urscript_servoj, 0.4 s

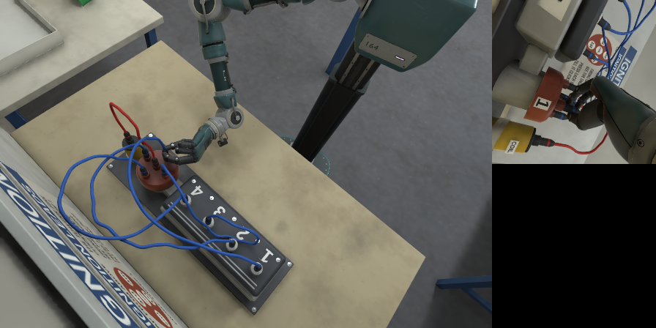R joints 39 63 -93 97 -55 -76 55, 526 -396 150, 58 -81 -6, 81 56 17, 9, tips 12 34 124, 26 57 125, 2 60 125, -10 43 56, -22 42 51. Torso joints 820. Base. Camera 806 -97 930, -42 -10 -90, -45 88 12
servoj([0.6766, 1.0983, -1.6233, 1.6911, -0.9560, -1.3297, 0.9652])
rq_move(230)
set_thumb([0.012, 0.034, 0.124])
set_index([0.026, 0.057, 0.125])
set_middle([0.002, 0.060, 0.125])
set_ring([-0.010, 0.043, 0.056])
set_little([-0.022, 0.042, 0.051])
set_torso([0.820])
set_base([0.000, 0.000, 0.0000])

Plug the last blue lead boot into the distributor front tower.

servoj([0.6762, 1.1054, -1.6219, 1.6996, -0.9504, -1.3246, 0.9651])
rq_move(254)
set_thumb([0.014, 0.043, 0.121])
set_index([0.024, 0.053, 0.123])
set_middle([0.004, 0.055, 0.123])
set_base([0.000, 0.000, -0.0004])
